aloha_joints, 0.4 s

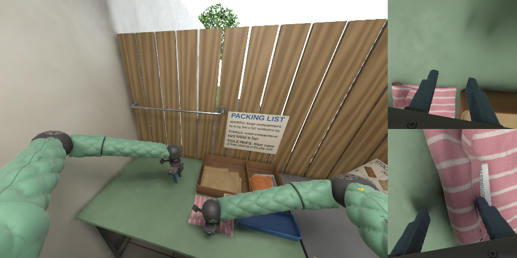R joints 75 23 -116 117 -131 73 16, 546 35 36, 20 0 -98, 98 0 20, 66. L joints 84 54 -107 109 -98 68 -43, 709 275 152, -1 -7 -100, 99 -14 0, 40. Torso joints 833. Base. Camera 154 26 821, 86 22 -46, 25 -97 0
[1.470, 0.946, -1.863, 1.896, -1.708, 1.182, -0.742, 0.37, 1.306, 0.409, -2.016, 2.043, -2.285, 1.268, 0.280, 0.60, 0.833, 0.000, 0.000, 0.000]

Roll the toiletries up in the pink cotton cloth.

[1.470, 0.946, -1.864, 1.896, -1.708, 1.182, -0.743, 0.37, 1.302, 0.411, -2.012, 2.029, -2.254, 1.252, 0.258, 0.60, 0.833, 0.000, 0.000, 0.000]
